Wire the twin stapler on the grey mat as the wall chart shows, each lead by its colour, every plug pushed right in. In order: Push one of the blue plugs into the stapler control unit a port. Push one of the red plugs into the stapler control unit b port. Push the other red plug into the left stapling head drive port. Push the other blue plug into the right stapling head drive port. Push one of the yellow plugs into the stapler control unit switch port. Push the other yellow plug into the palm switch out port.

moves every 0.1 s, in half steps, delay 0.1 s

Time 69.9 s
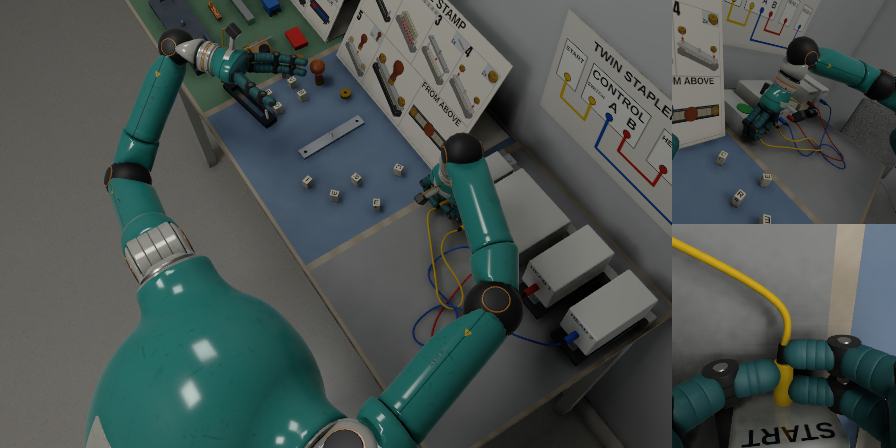C561 R536823433492599511444487581003t500489629i512509630m488510630e546765352 L460765471592507462468461414126t500575645i512426647m488426647e372807445

R488462488501498497500t500488502i500513501m500511500
R476456480505494496500t500493501i500507501m500507501
R467450475509488491500
R462446473514482487500t500501499
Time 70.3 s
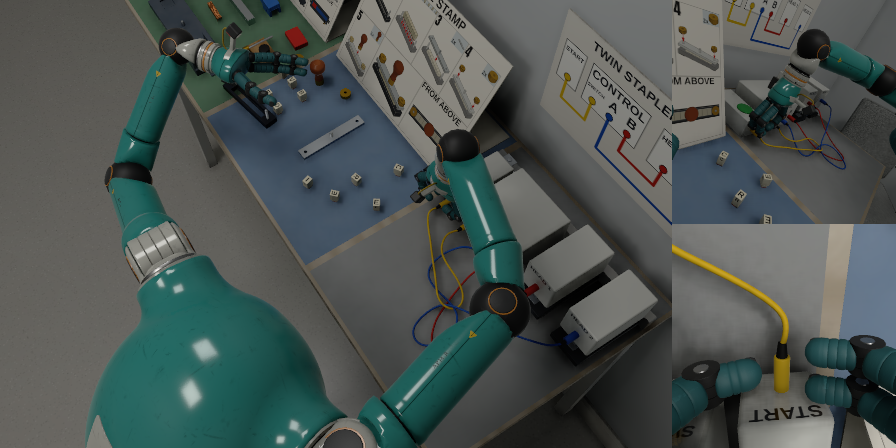C561 R532815430494599513441486579025t500478630i512520631m488520630e550760348 L460765471592507462468461414126t500575645i512426647m488426647e372807445

R460444474520476482500
R461444476526470480500e521456464
R466444478529466476500e521460460
R469448479530464474500e520468461
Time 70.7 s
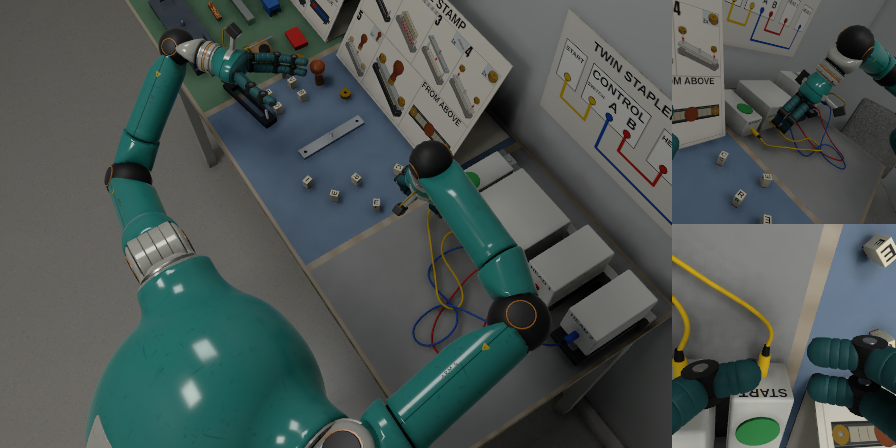C561 R524802425505595530424484563024t500479629i512520631m488520631e555751339 L460765471592507462468461414126t500575645i512426647m488426647e372807445

R471458480532462473500
R472470482532462473500
R473482484530464474500
R476488485529466476500
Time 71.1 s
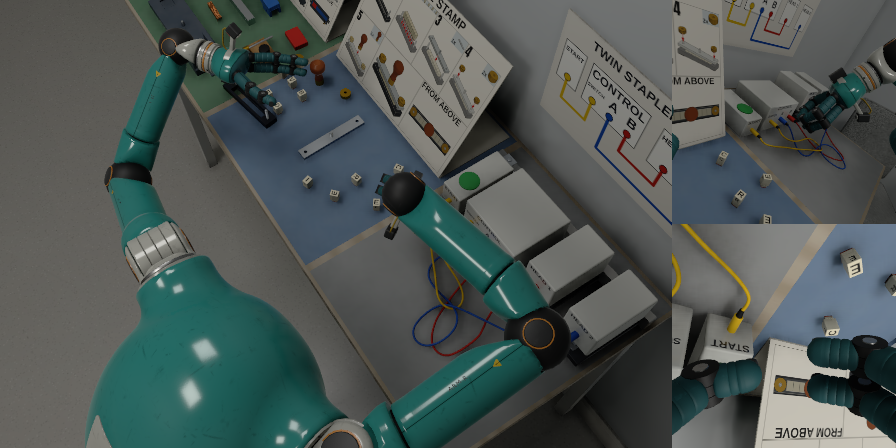C561 R517793421512583554407490536024t500479629i512520631m488520631e559748331 L460765471592507462468461414126t500575645i512426647m488426647e372807445

R480494485526470480500
R484496488519476485500
R490498493511488491500
hold
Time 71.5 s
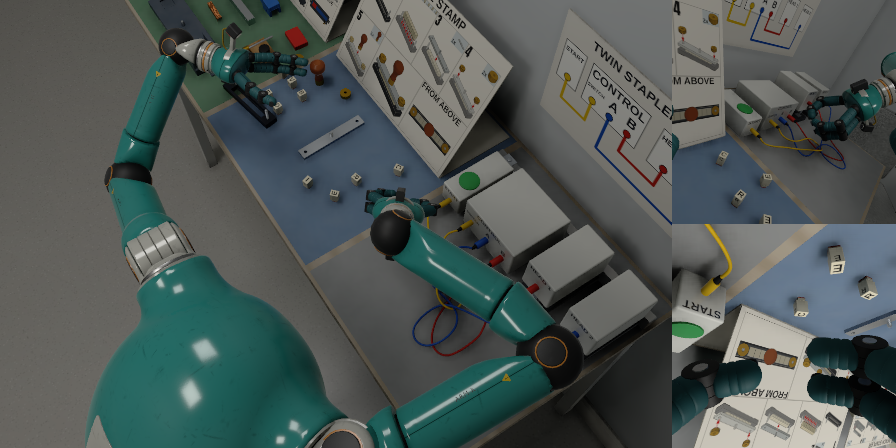C561 R513792418510571570401500515024t500479629i512520631m488520631e562750326 L460765471592507462468461414126t500575645i512426647m488426647e372807445

R501500502500500500500
hold
R500500500
hold
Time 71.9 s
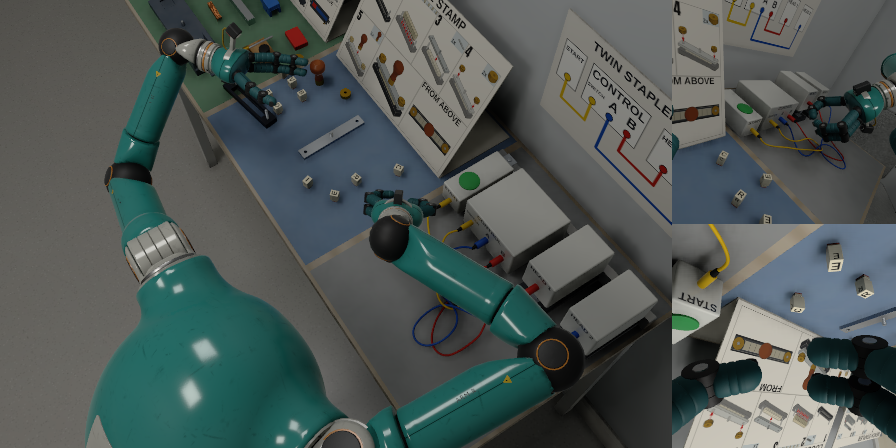C561 R513792418510570570401500515024t500479629i512520631m488520631e562750326 L460765471592507462468461414126t500575645i512426647m488426647e372807445

hold
hold
hold
hold
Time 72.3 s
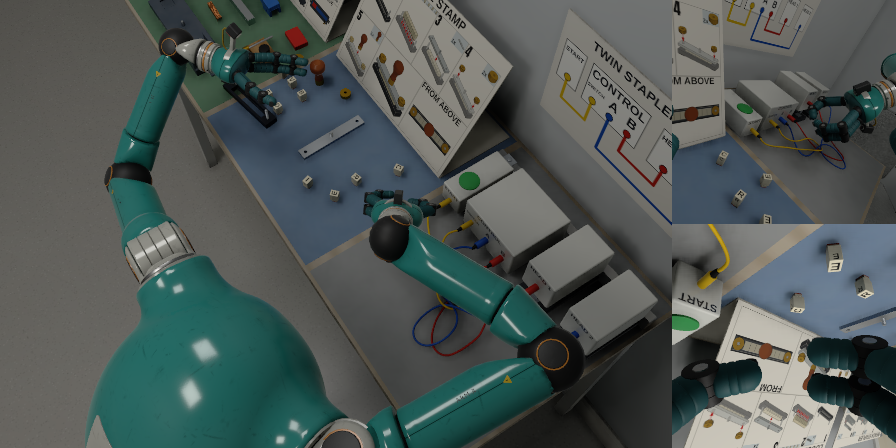C561 R513792418510571570401500515024t500479629i512520631m488520631e562750326 L460765471592507462468461414126t500575645i512426647m488426647e372807445

hold
hold
hold
hold
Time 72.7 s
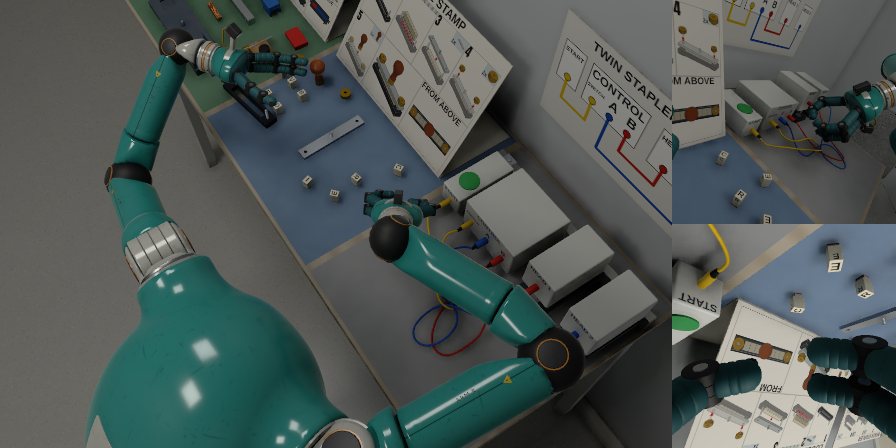C561 R513792418510571570401500515024t500479629i512520631m488520631e562750326 L460765471592507462468461414126t500575645i512426647m488426647e372807445

done
